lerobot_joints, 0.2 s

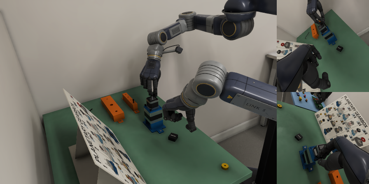R joints 81 87 -94 105 102 -50 -28, 456 -277 148, 5 2 -100, 71 71 5, 3, tips 15 38 125, 25 54 126, 6 57 125, -10 41 64, -22 40 57. L joints 23 72 -66 78 88 -78 -36, 511 1 171, 0 0 -100, -10 100 0, 27, tips 16 -18 107, 16 -76 108, 6 -44 74, -10 -40 66, -22 -39 60. Torso joints 558. Base. Camera 845 470 607, -34 -81 -47, -90 43 -9
{"right_j1.pos": 81.3, "right_j2.pos": 86.7, "right_j3.pos": -93.6, "right_j4.pos": 104.9, "right_j5.pos": 101.8, "right_j6.pos": -50.1, "right_j7.pos": -27.8, "right_grip.pos": 3, "right_thumb_x.pos": 14.9, "right_thumb_y.pos": 37.9, "right_thumb_z.pos": 124.6, "right_index_x.pos": 24.6, "right_index_y.pos": 54.2, "right_index_z.pos": 126.2, "right_middle_x.pos": 6.3, "right_middle_y.pos": 57.2, "right_middle_z.pos": 125.5, "right_ring_x.pos": -9.6, "right_ring_y.pos": 40.7, "right_ring_z.pos": 64.3, "right_little_x.pos": -21.6, "right_little_y.pos": 39.9, "right_little_z.pos": 57.3, "left_j1.pos": 22.8, "left_j2.pos": 71.7, "left_j3.pos": -65.8, "left_j4.pos": 77.8, "left_j5.pos": 87.7, "left_j6.pos": -78.2, "left_j7.pos": -35.9, "left_grip.pos": 28, "left_thumb_x.pos": 15.9, "left_thumb_y.pos": -17.7, "left_thumb_z.pos": 106.7, "left_index_x.pos": 16.3, "left_index_y.pos": -75.6, "left_index_z.pos": 107.8, "left_middle_x.pos": 6.3, "left_middle_y.pos": -43.8, "left_middle_z.pos": 73.9, "left_ring_x.pos": -10.1, "left_ring_y.pos": -40.0, "left_ring_z.pos": 65.9, "left_little_x.pos": -21.6, "left_little_y.pos": -38.7, "left_little_z.pos": 59.7, "t1.pos": 558.5, "forward.pos": 0.0, "left.pos": 0.0, "turn_left.pos": 0.0}

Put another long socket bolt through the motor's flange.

{"right_j1.pos": 81.2, "right_j2.pos": 86.7, "right_j3.pos": -93.6, "right_j4.pos": 104.9, "right_j5.pos": 101.8, "right_j6.pos": -50.1, "right_j7.pos": -27.8, "right_grip.pos": 16, "right_thumb_x.pos": 14.9, "right_thumb_y.pos": 32.5, "right_thumb_z.pos": 124.6, "right_index_x.pos": 25.1, "right_index_y.pos": 62.8, "right_index_z.pos": 125.7, "right_middle_x.pos": 6.3, "right_middle_y.pos": 64.3, "right_middle_z.pos": 125.5, "right_ring_x.pos": -9.6, "right_ring_y.pos": 40.8, "right_ring_z.pos": 64.2, "right_little_x.pos": -21.6, "right_little_y.pos": 39.9, "right_little_z.pos": 58.3, "left_j1.pos": 22.7, "left_j2.pos": 71.7, "left_j3.pos": -65.8, "left_j4.pos": 77.7, "left_j5.pos": 87.7, "left_j6.pos": -78.2, "left_j7.pos": -36.0, "left_grip.pos": 28, "left_thumb_x.pos": 15.9, "left_thumb_y.pos": -17.6, "left_thumb_z.pos": 106.7, "left_index_x.pos": 16.3, "left_index_y.pos": -75.6, "left_index_z.pos": 107.8, "left_middle_x.pos": 6.3, "left_middle_y.pos": -43.8, "left_middle_z.pos": 74.0, "left_ring_x.pos": -10.2, "left_ring_y.pos": -40.1, "left_ring_z.pos": 65.7, "left_little_x.pos": -21.4, "left_little_y.pos": -38.7, "left_little_z.pos": 59.8, "t1.pos": 558.5, "forward.pos": -0.1, "left.pos": 0.1, "turn_left.pos": 0.0}
